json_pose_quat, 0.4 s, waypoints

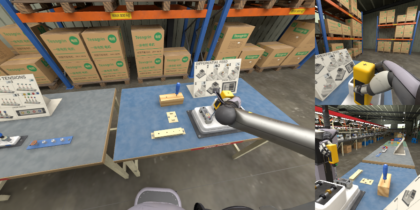R 520 -311 285, 79 1 -61, 16 -97 19, 36, tips 16 14 107, 19 65 107, 3 61 107, -11 58 104. Base. Camera 126 3 655, 68 3 -74, 5 -100 0
{"arm": {"position": [0.520, -0.311, 0.285], "rotation": [0.049, 0.890, 0.112, 0.440], "gripper": 0.036, "thumb": [0.016, 0.014, 0.107], "index": [0.019, 0.065, 0.107], "middle": [0.003, 0.061, 0.107], "ring": [-0.011, 0.058, 0.104]}, "base": [0.000, 0.000, 0.000]}

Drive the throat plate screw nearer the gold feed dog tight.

{"arm": {"position": [0.522, -0.315, 0.283], "rotation": [0.049, 0.893, 0.104, 0.435], "gripper": 0.021, "thumb": [0.016, 0.048, 0.098], "index": [0.018, 0.055, 0.106], "middle": [0.003, 0.047, 0.102], "ring": [-0.010, 0.046, 0.100]}, "base": [0.001, 0.001, 0.000]}
